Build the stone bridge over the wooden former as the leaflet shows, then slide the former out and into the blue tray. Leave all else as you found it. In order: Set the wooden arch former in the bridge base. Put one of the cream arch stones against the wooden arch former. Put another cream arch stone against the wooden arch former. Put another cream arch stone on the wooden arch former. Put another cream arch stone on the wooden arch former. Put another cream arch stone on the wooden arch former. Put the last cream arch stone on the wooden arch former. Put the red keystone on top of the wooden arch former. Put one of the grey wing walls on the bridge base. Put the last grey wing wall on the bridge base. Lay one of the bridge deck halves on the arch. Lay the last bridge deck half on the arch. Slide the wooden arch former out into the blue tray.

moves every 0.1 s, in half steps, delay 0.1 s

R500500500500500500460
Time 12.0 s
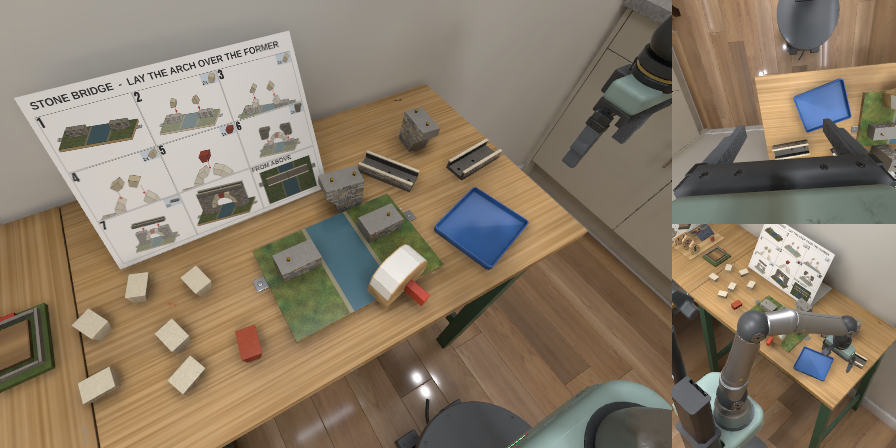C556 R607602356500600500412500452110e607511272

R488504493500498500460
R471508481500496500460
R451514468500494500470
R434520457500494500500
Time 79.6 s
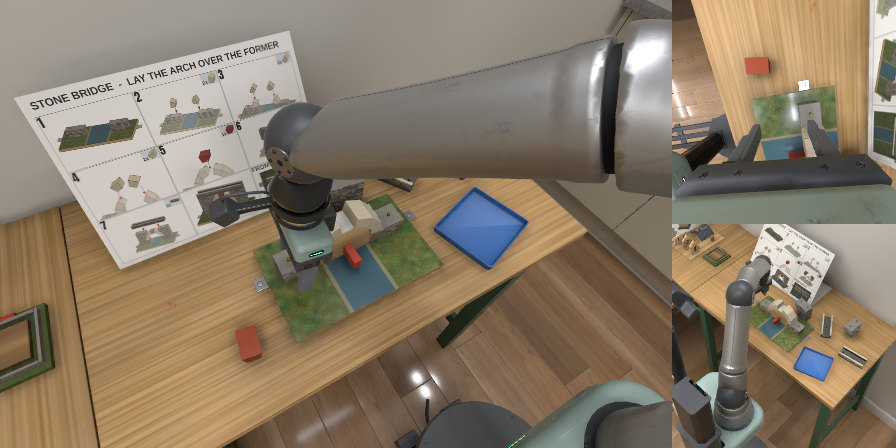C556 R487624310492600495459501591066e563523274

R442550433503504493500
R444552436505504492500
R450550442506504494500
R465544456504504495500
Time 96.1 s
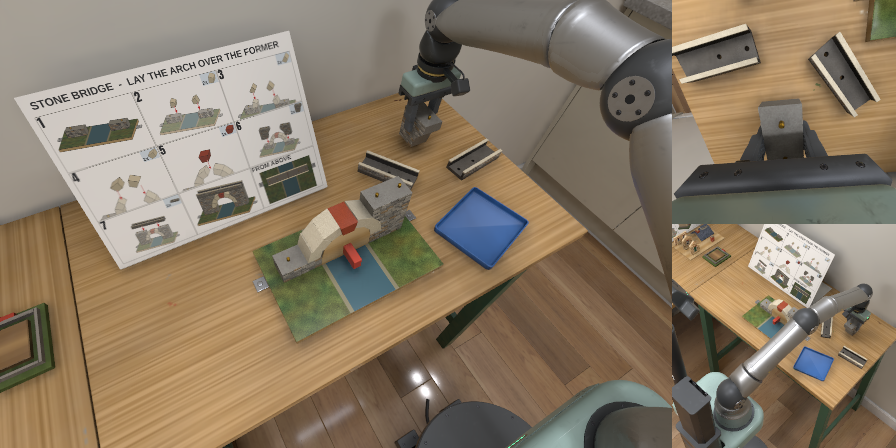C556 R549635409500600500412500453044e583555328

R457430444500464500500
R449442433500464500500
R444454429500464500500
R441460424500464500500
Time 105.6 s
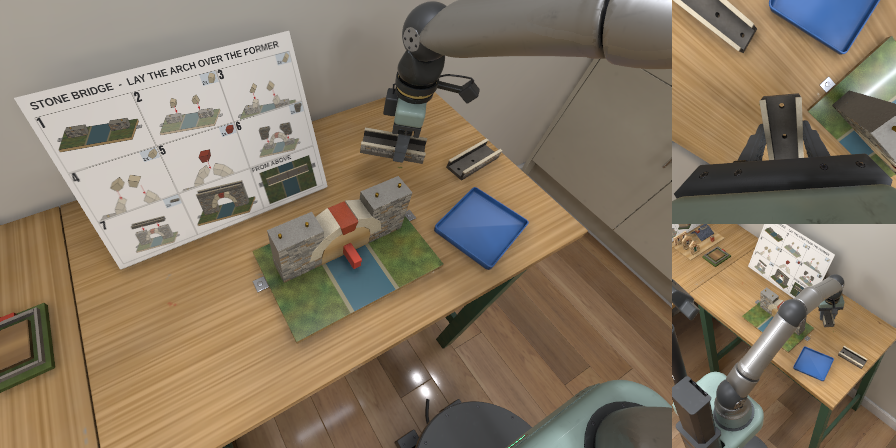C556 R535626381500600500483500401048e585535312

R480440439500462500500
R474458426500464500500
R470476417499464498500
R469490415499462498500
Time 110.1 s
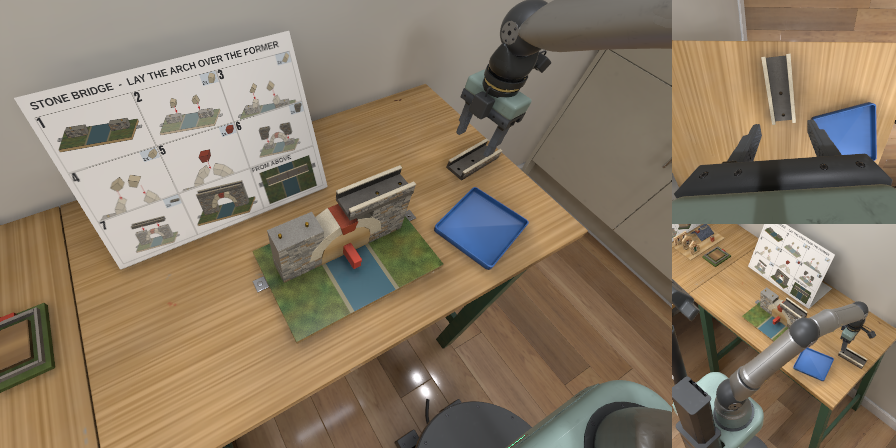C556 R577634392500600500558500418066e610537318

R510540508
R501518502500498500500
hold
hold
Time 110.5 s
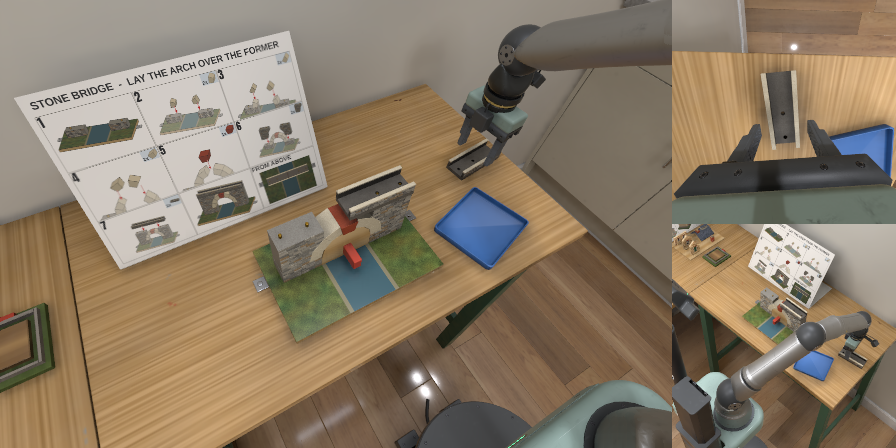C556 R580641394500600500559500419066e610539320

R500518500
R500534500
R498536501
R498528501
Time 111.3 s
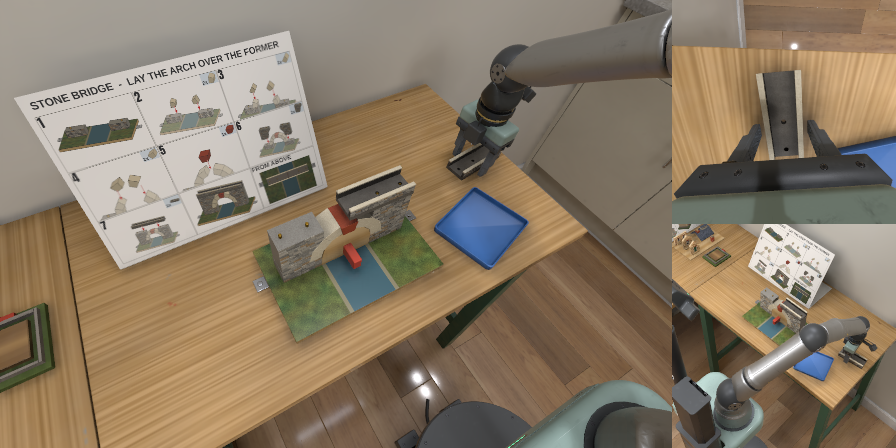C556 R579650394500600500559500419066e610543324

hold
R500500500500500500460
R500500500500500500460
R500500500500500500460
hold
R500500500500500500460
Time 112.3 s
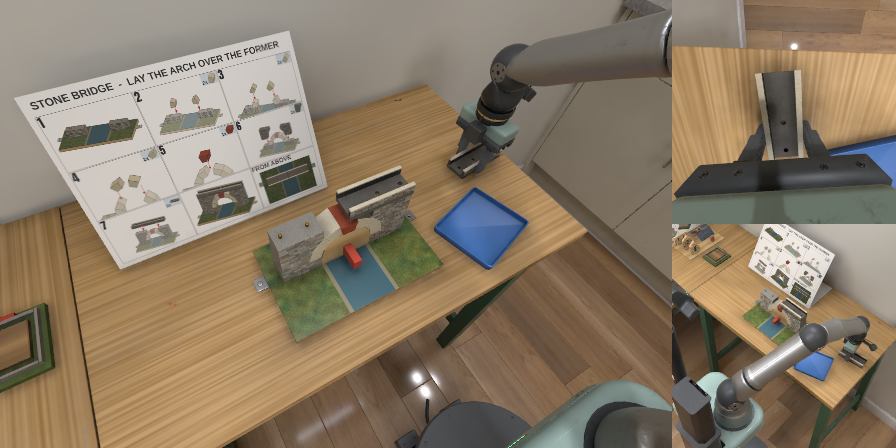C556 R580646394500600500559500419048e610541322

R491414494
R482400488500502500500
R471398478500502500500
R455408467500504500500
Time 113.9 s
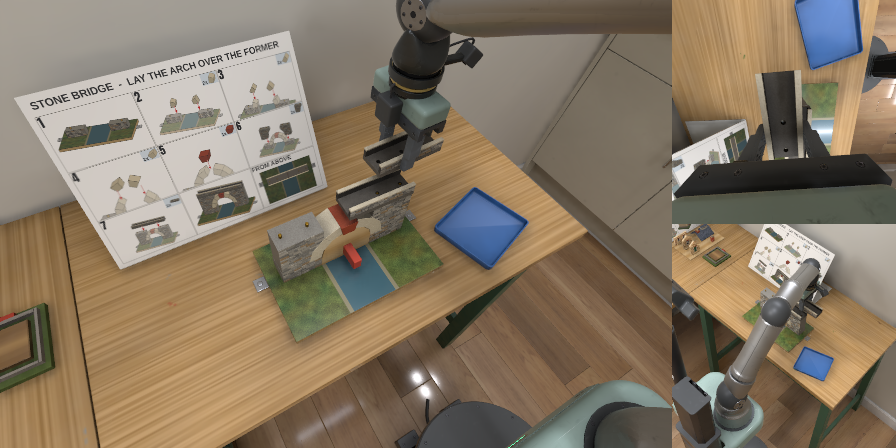C556 R522606352500600500552500415048e588522295

R411490436500504500500
R413494435
R411498436498502501500
R416504440498502501500
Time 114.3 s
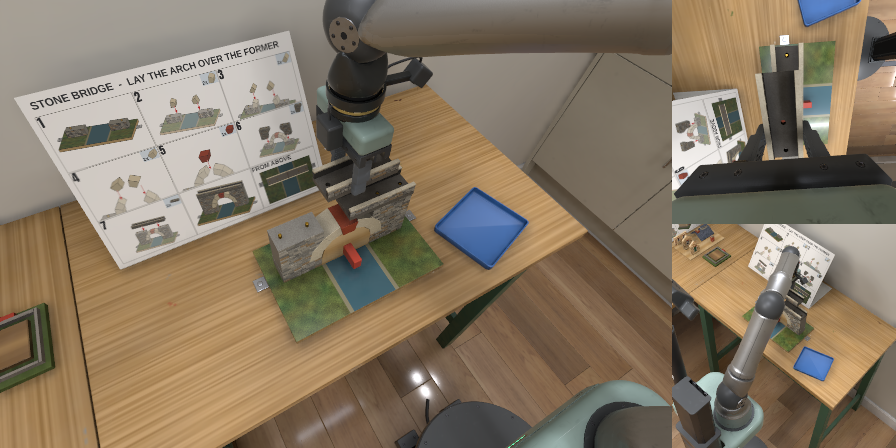C556 R502605337500600500550500413048e579524294

R425514446500502500500
R442524459
R465532475501502502500
R485528488
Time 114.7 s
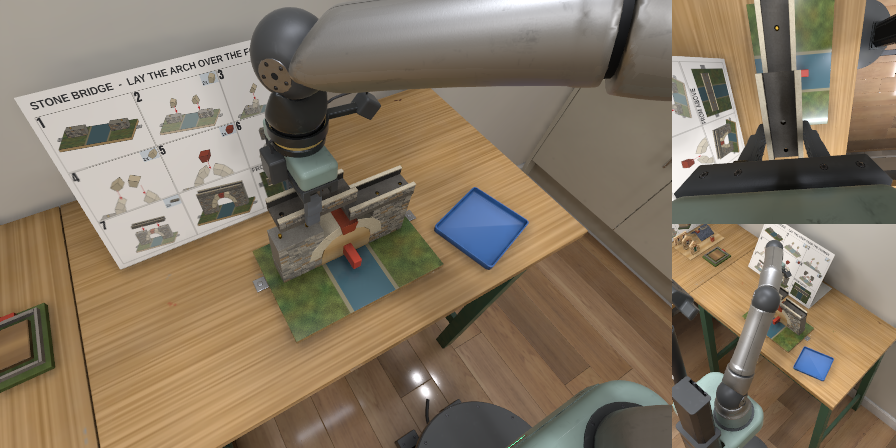C556 R490609328500600500549500413048e571528294

hold
R500502500
hold
hold
R498508501
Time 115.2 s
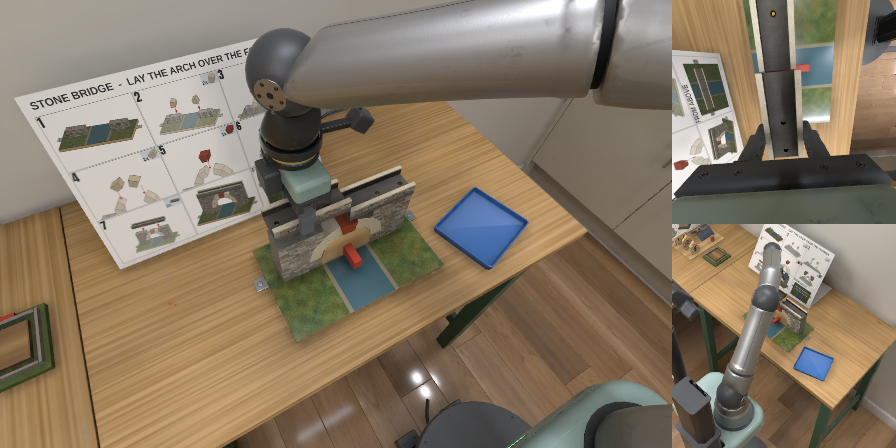C556 R489611327499600500549501413048e570528294

R498516501
R500522500499500498500
R503520501
R501516502
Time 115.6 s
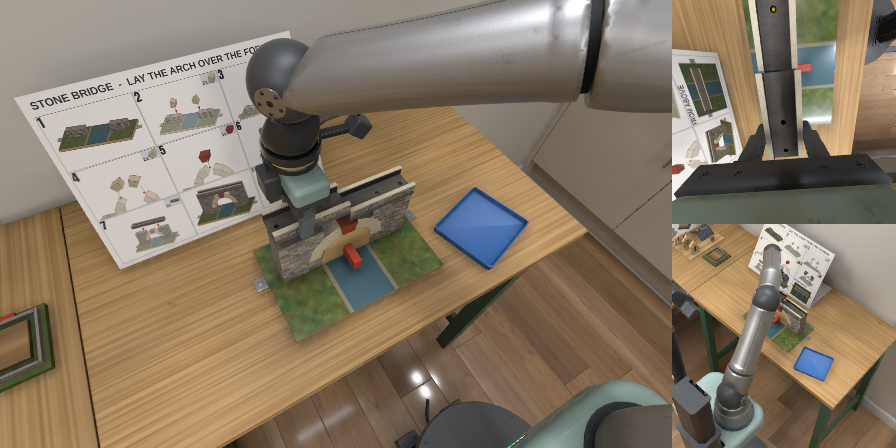C556 R489615328500600500549500413048e569529295

R500512500
R500512500
R500510500
R500508500
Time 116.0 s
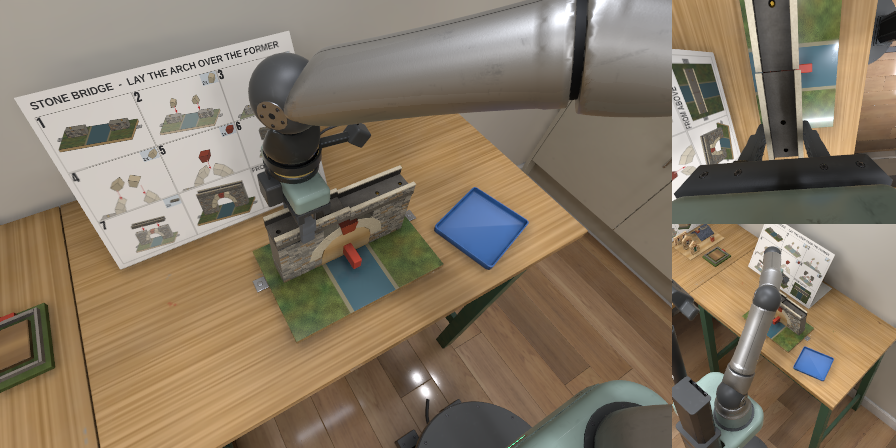C556 R489618328500600500549500413048e568530296

R500508500
hold
hold
hold
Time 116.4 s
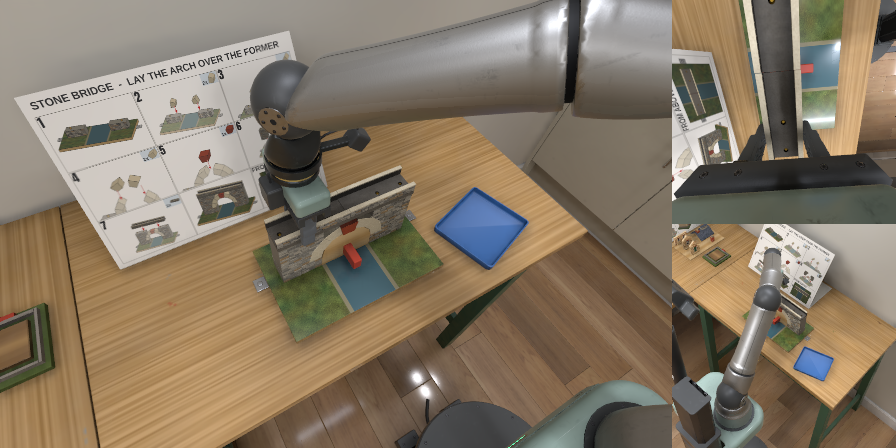C556 R489620328500600500549500413048e568531296

R500500500500500500518
hold
hold
hold
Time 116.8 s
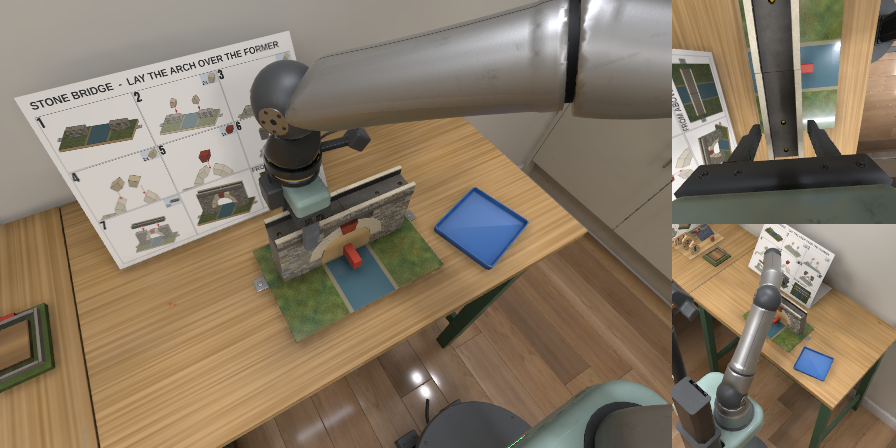C556 R489620328500600500549500413066e568531296

R499488498
R499468498
R502446499501502502500
R504432500501506502500
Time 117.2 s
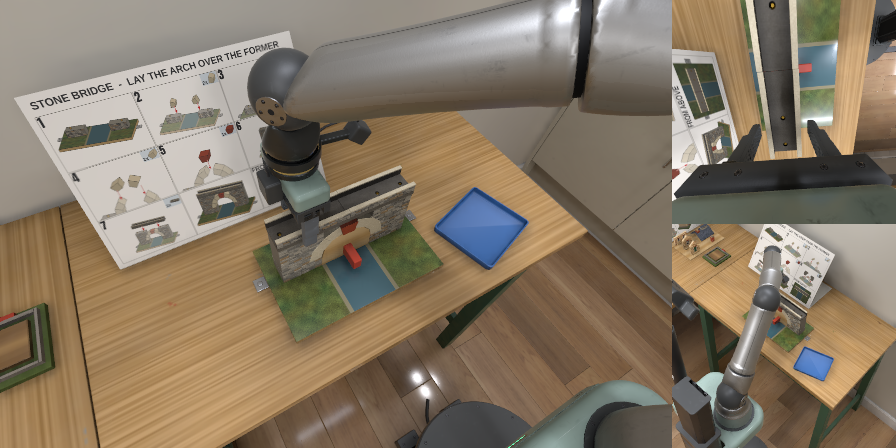C556 R489613328500600500548500412066e570529294

R514442496504518502500
R525470491509538506500
R539494482511550510500
R550510477512552511500
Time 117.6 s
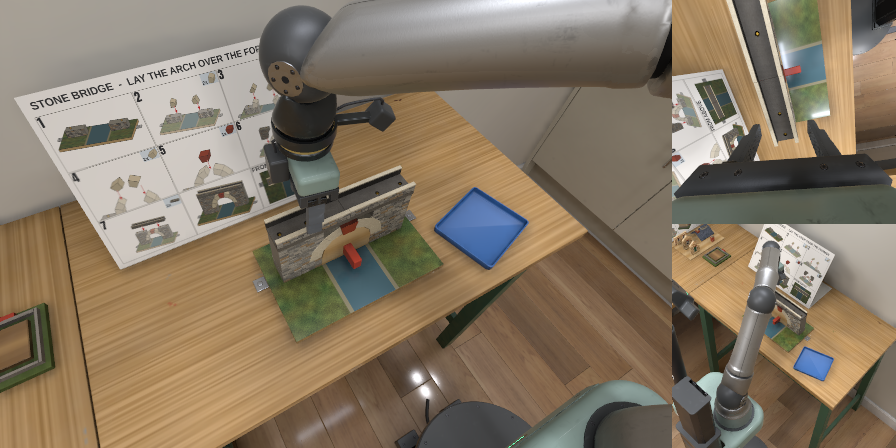C556 R493605326497600505529506405066e574524289

R554520477512552511500
R554524477510554512500
R552528481508554516500
R552532485509552518500
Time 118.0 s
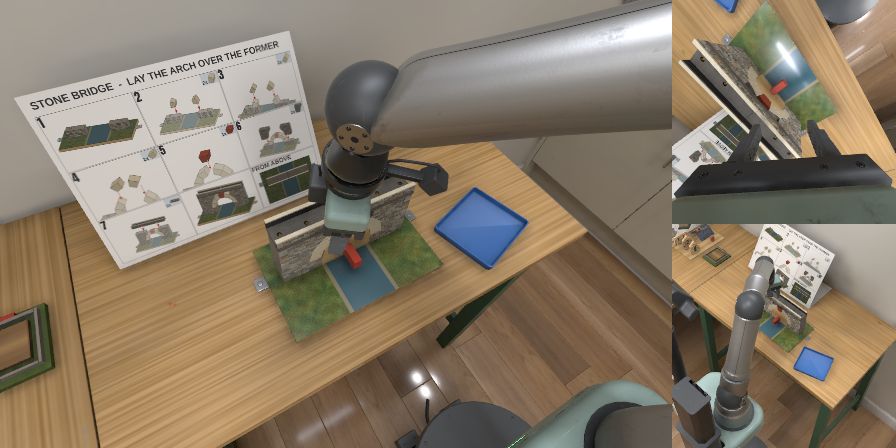C556 R506611321490598517483515403066e585514274

R543538493508552519470
R528542503506552520500
R518550512506550520500
R510558515507550522500
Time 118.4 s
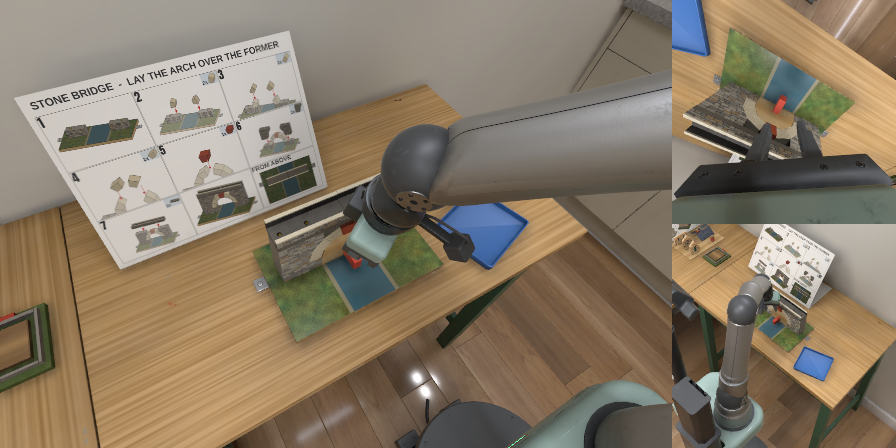C556 R513618321485595526449515416036e588512269

R503560515505550523500
R499554513505550526500
R497548509504544524500
R495542508500532519500
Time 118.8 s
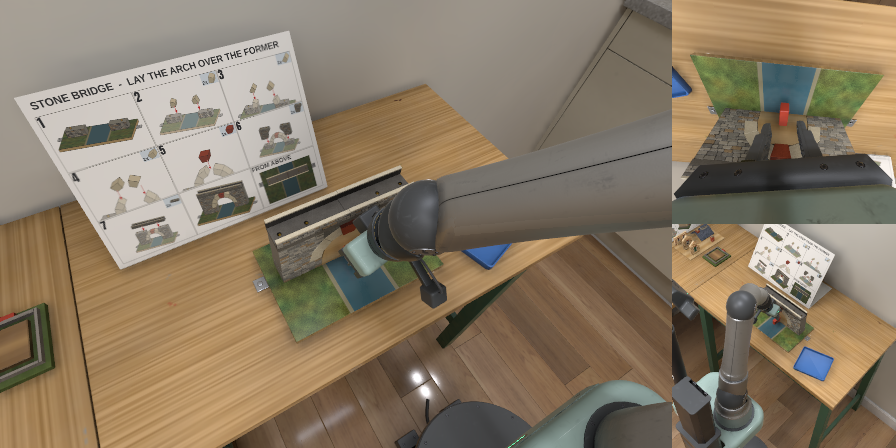C556 R513631324480591537419506441036e582514269

R497530507500520512500
R499514503
R500502500501502502500
hold
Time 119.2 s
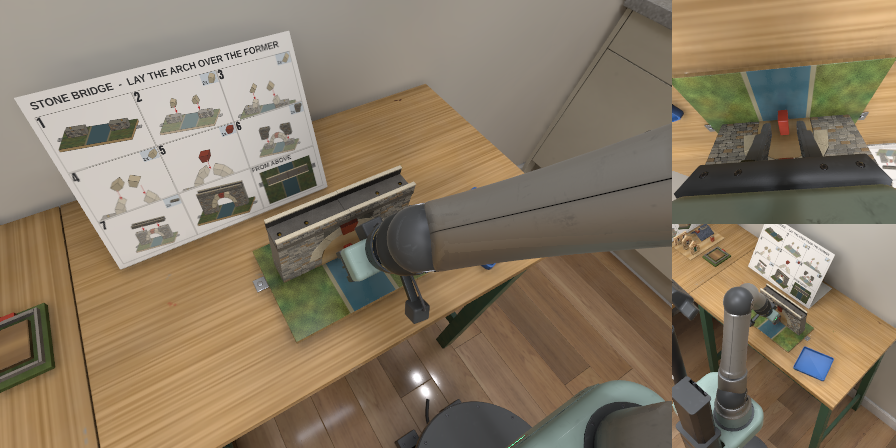C556 R513636325478589540412500452036e576516269

hold
R497516509
R494530516
R493534514
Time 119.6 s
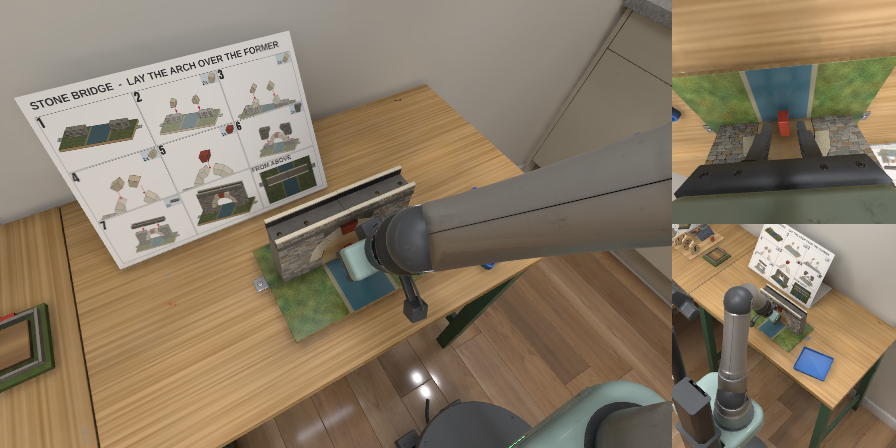C556 R512639326478589540412500452036e575517269

R495526510
R495518508
R497510507
R499506503
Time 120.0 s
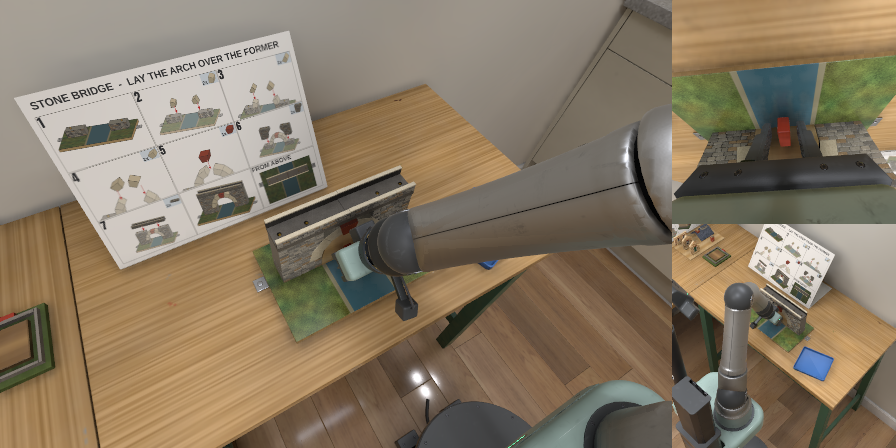C556 R511644328478589540412500452036e568520271

R498502501
hold
R500500500500500500464
hold
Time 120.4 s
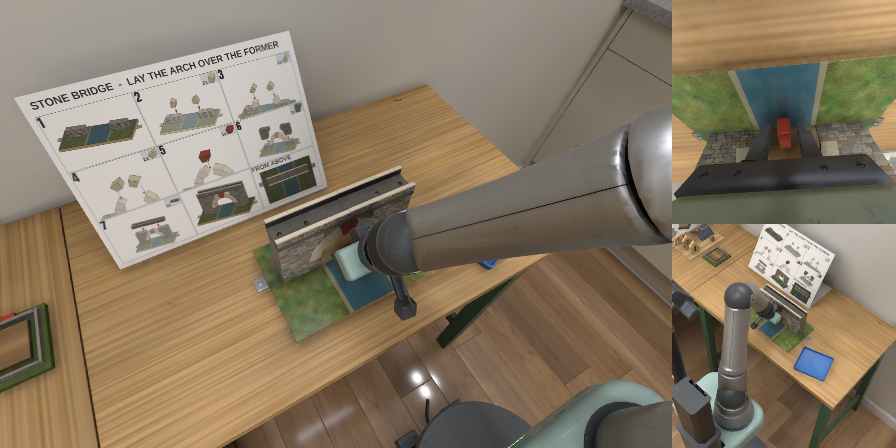C556 R511644329478589540412500452021e568520271

hold
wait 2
R502500496
R505500492
R507500486
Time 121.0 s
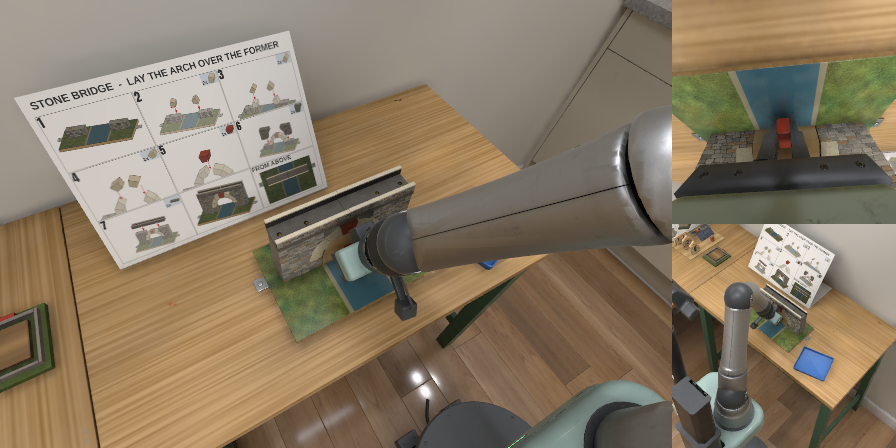C556 R511644328478589540412500452016e568520271

R509500485
R511500481
R512500478
R513500475e506492484
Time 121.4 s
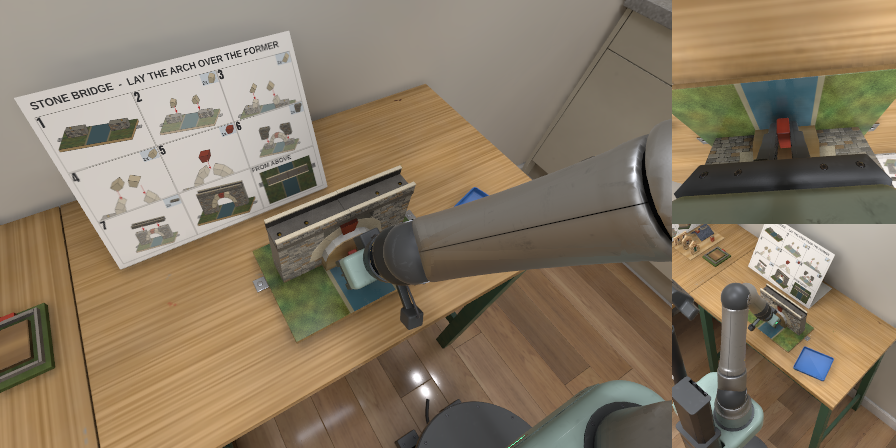C556 R513644325478589540412500452016e568519268

R514500474e506492484
R515502476e506494480
R513500475e506496480
R510500479e505496482
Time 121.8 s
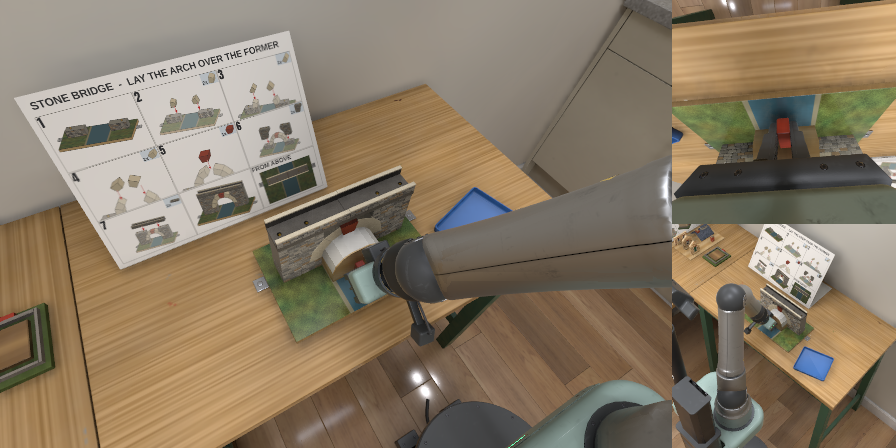C556 R517644319478589540412500452016e570517263

R509500485e502496489
R506500491e501498494
Re501500497
hold
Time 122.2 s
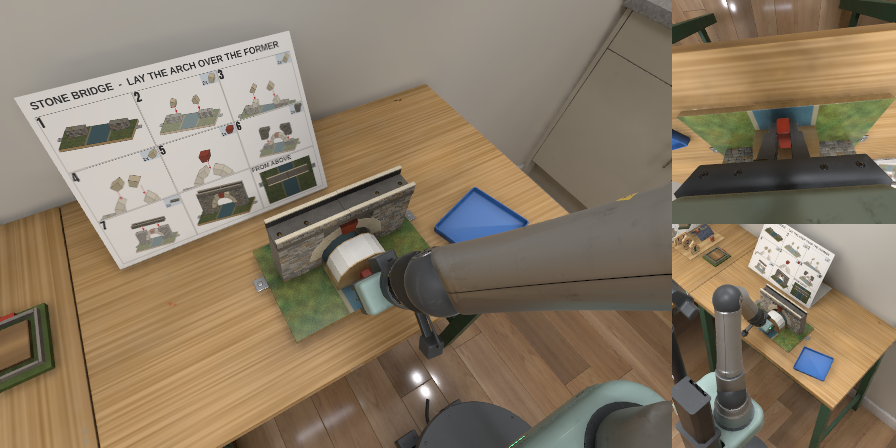C556 R518644316478589540412500452016e570517261

hold
R506484494500502500500
R516468492497508499500
R547464498494526499500
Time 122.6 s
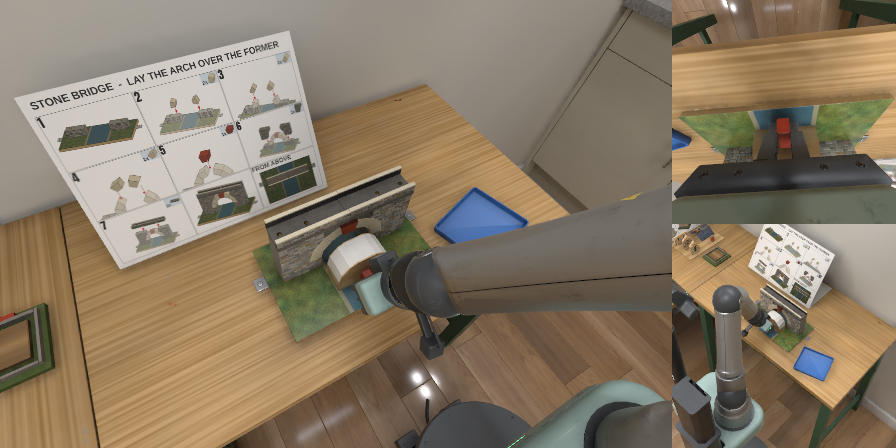C556 R519642315479589540412500453016e575515261

R575472506492542498500
R593480511492548498500
R598486520493552500500
R599492529494552499500
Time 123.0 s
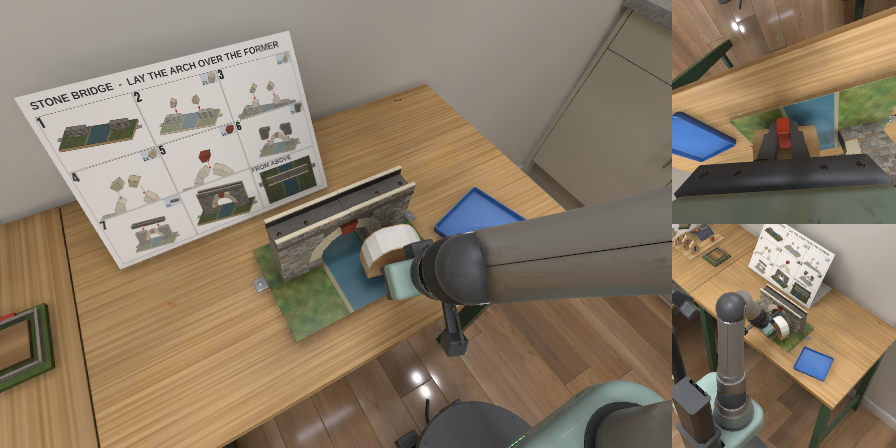C556 R533637316490591539403499478016e585512261

R596492538496552498500
R588492551500552496500
R581490562502552496500
R570492571502550496500
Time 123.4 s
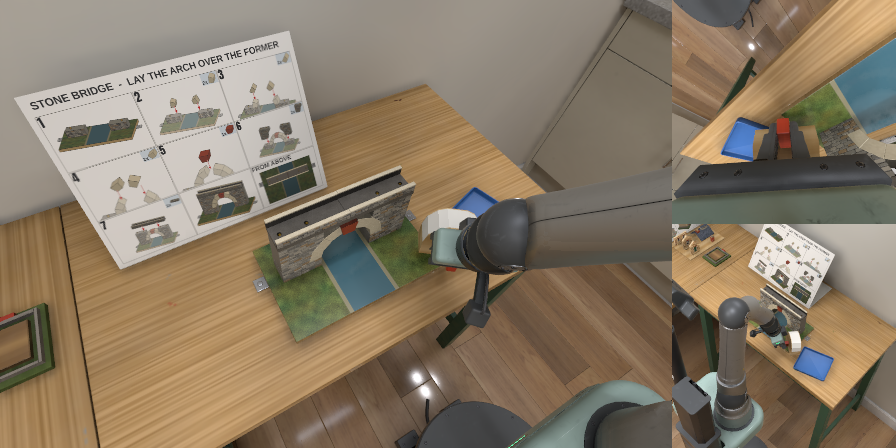C556 R554635325506593537402500518016e591511262

R559494574505550497500
R548498567507550496500
R542504554508548495500
R528514536508536495500
